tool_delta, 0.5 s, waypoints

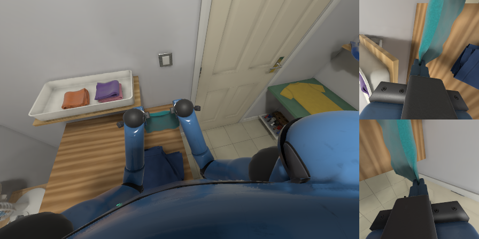R -17 558 436, -15 79 59, -21 -61 76, 5. L -207 558 387, -15 79 59, 21 61 -77, 5. Base. Camera 1630, 0 84 55, 100 0 0

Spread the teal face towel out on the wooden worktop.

R500500499500500500498 L500500499500500500499 B497526500
